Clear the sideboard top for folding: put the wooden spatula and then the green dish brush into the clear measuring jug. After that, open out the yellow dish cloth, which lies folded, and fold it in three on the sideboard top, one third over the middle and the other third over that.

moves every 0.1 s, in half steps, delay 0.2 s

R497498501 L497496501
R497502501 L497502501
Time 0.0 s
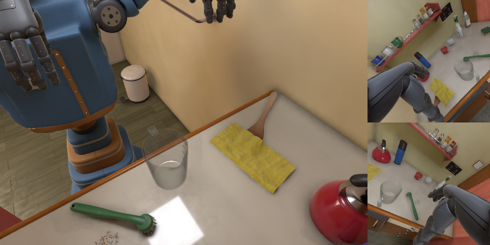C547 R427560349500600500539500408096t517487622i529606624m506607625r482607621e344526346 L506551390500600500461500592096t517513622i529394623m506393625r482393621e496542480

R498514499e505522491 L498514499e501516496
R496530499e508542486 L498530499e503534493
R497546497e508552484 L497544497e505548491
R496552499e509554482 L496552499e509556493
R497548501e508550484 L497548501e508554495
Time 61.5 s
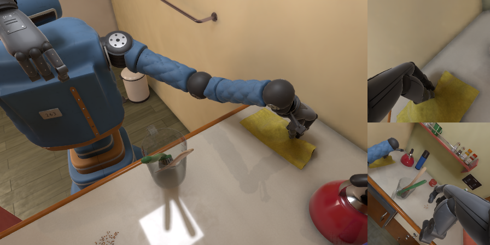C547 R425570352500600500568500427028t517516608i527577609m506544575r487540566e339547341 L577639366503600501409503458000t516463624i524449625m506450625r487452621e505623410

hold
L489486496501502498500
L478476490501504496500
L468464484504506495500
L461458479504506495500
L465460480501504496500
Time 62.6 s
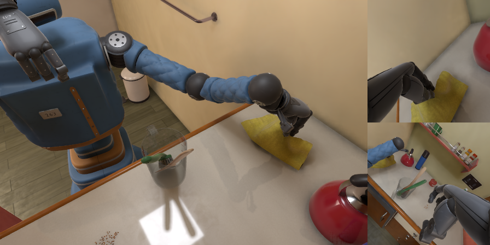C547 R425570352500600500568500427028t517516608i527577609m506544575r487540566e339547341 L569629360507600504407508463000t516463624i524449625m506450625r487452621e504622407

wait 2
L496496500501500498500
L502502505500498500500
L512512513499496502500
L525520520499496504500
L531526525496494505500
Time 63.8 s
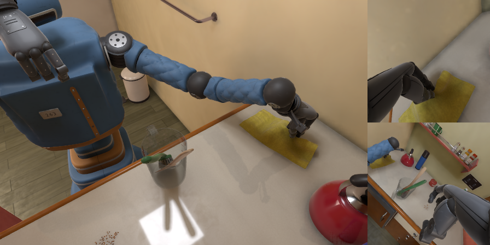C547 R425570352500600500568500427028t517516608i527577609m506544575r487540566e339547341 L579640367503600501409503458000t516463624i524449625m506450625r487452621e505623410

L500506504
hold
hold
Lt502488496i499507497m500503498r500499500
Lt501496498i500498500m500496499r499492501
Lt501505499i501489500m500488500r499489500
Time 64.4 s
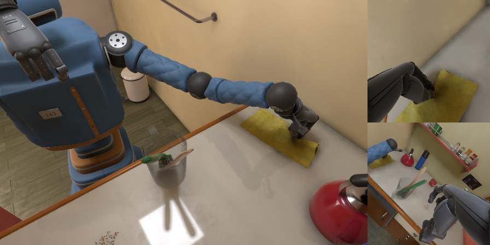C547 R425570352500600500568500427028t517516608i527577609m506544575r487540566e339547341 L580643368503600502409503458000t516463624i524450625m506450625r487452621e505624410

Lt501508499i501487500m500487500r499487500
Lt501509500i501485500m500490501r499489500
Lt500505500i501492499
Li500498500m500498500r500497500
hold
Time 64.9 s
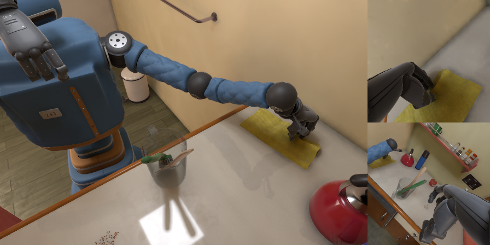C547 R425570352500600500568500427028t517516608i527577609m506544575r487540566e339547341 L580643368503600502409503458019t517471623i525435625m506436625r486436621e505624410

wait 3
L497494503
L497488503
L497480501498502499500
L494474500
L492470499
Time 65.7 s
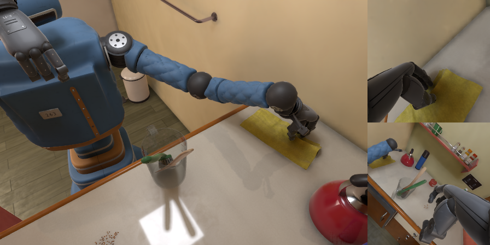C547 R425570352500600500568500427028t517516608i527577609m506544575r487540566e339547341 L580642368503600502409503458019t517471623i525436625m506435625r486435621e506623410

L494474500
hold
hold
hold
L495494492501498496500t500495500i500505500m500505500r500505500
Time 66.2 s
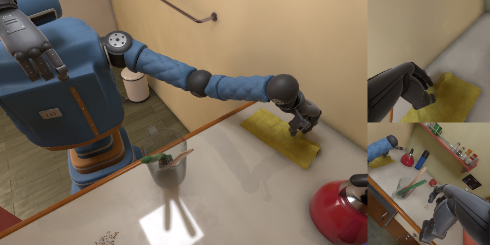C547 R425570352500600500568500427028t517516608i527577609m506544575r487540566e339547341 L580637367503600501409503458019t517471623i525436625m506435625r486435621e506621410

L491492478503498493500
L490496464504500491500m500505500
L491506462506500489500t500497499i500503499m500501499r500502500
L494518476t501490497i499507498m500503499
L496528494501500496500t500501500i500501500m500501500
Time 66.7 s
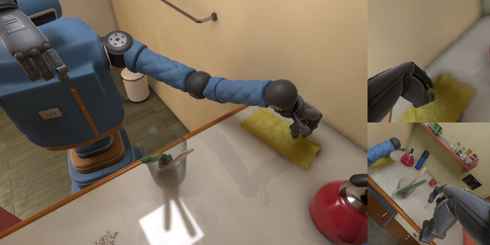C547 R425570352500600500568500427028t517516608i527577609m506544575r487540566e339547341 L579637362508600503410509458010t517467623i525440625m506440625r486440621e503621404

L497528503t500496499i500503499m500502500
L497520503t501491497i500505498m500504499
Lt500502502i500497501m500499501
L496500500m500498501
Lt499507502
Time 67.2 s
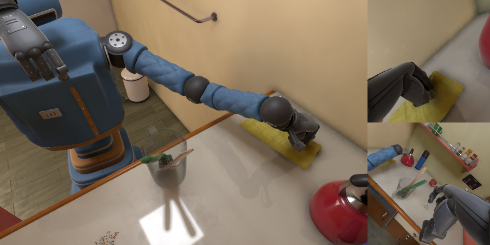C547 R425570352500600500568500427028t517516608i527577609m506544575r487540566e339547341 L579644360510599505410511458000t518458621i524446623m506444624r486441621e503624405

hold
hold
L504498506499500504500t500504501i500499500m500499500r500499500
L510498508497500507500t500510501i501493500m500493500r499494500
L508498507495500507500t500517500i501488500m500488500r499490500
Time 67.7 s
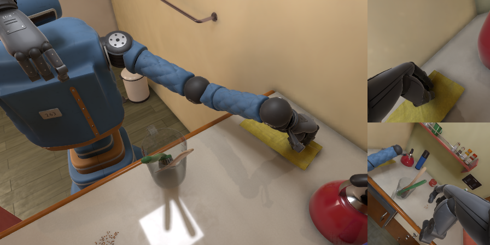C547 R425570352500600500568500427028t517516608i527577609m506544575r487540566e339547341 L579644360509599504410510458008t517465623i525441625m506441625r486440621e503623404

L504498506t500523499i502484500m500485500r499485500
L502498505499500502500t500528498i502483500m500484500r498483500
L502498505499500502500t501530497i502483500m500482500r499486501
L500498504499500502500t501525496i501487500m500486500r499486500
L502498505
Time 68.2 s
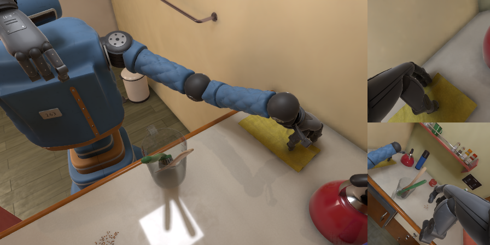C547 R425570352500600500568500427028t517516608i527577609m506544575r487540566e339547341 L581644361505600502409505458062t517497622i527418625m506419625r484420621e503620404

L502496505499500502500t500499501
L502494505t499488503
L500494504t499486504
L500496504
L502496505t500495501
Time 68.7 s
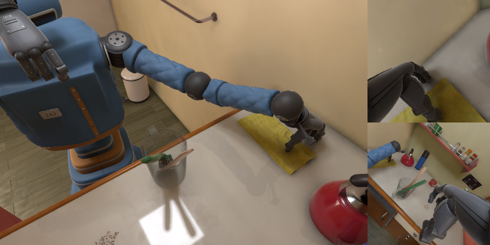C547 R425570352500600500568500427028t517516608i527577609m506544575r487540566e339547341 L583644361503600502409504458073t517500623i527411625m506411625r484411621e503619403

L502496505t500496500
L502498505497500501500
L502498505
L502496505
L500496504t500499500
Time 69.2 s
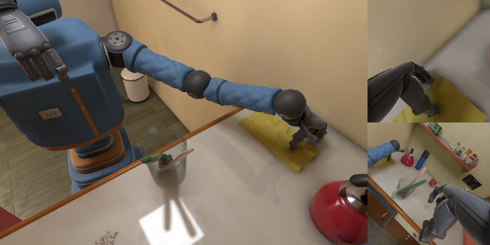C547 R425570352500600500568500427028t517516608i527577609m506544575r487540566e339547341 L584644362502600501409503458067t517495624i527411625m506411625r484411621e503617403

L500496504
Lt500501500
L499496504
L497494503
L495482502
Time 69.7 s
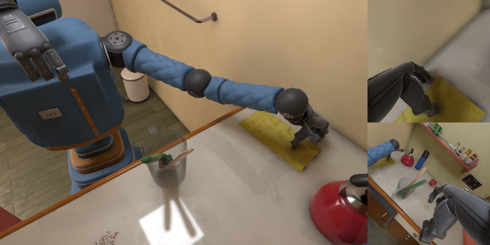C547 R425570352500600500568500427028t517516608i527577609m506544575r487540566e339547341 L586644363503600501409503458068t517495624i527411625m506411625r484411621e503616403

L495468502
L496462500
L495464502
L495476502
hold
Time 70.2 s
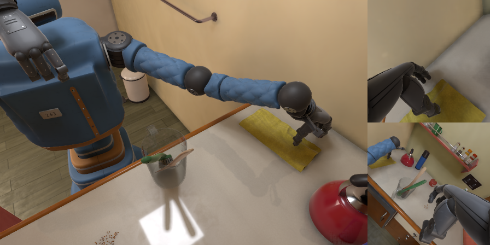C547 R425570352500600500568500427028t517516608i527577609m506544575r487540566e339547341 L585637363503600501409503458068t517495624i527411625m506411625r484411621e503611402

hold
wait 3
L494496504
hold
hold
hold
